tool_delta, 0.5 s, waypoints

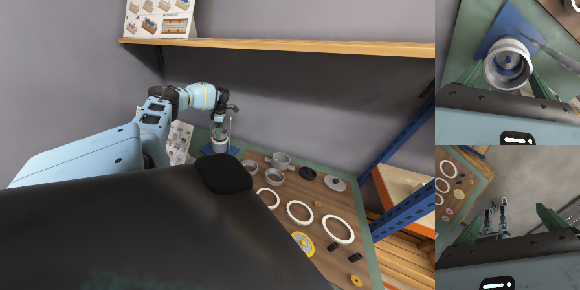R 458 114 -152, 1 100 0, 44 -1 -90, 110. L 13 450 700, 0 100 0, -16 0 -99, 89. Base. Head 64 38. Camera 597, 0 62 79, 100 0 0

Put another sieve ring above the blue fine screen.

R500500500 L500503505500500500492 B500500500 E499500
